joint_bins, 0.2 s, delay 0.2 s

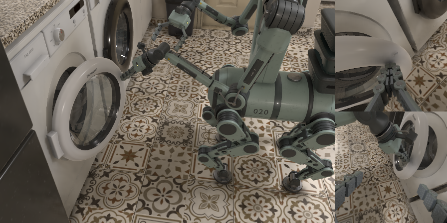R joints 12 28 -16 128 -124 76 -24, 500 -52 621, 42 67 -62, 88 -47 8, 116. L joints 13 -4 -13 103 -1 -69 153, 656 73 519, 72 -17 -67, -50 -80 -34, 0. Torso joints 130. Camera 288 1179 1279, 12 -76 -64, -99 -16 0

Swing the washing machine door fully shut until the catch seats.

128 128 128 128 128 128 128 255 146 127 123 99 124 142 136 0 129
